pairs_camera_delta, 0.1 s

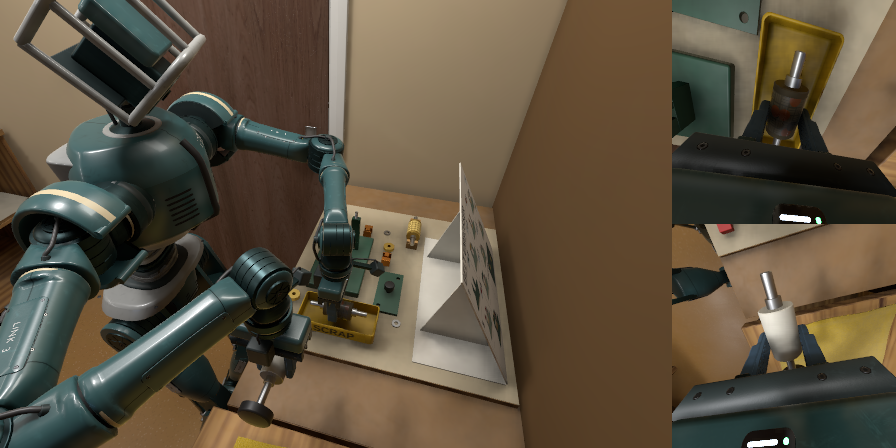R -97 230 573, -2 78 63, 96 18 -19, 39. L -1 192 803, -1 78 63, -26 60 -75, 39. Base. Camera 715, 2 -78 -63

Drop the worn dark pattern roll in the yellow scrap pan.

R: position x=+0 y=-1 z=-1 rotation rx=-0.1 ry=+0.0 rz=+0.0 grip=-8 | L: position x=-1 y=+15 z=+13 rotation rx=-0.1 ry=+0.1 rz=-0.1 grip=-8
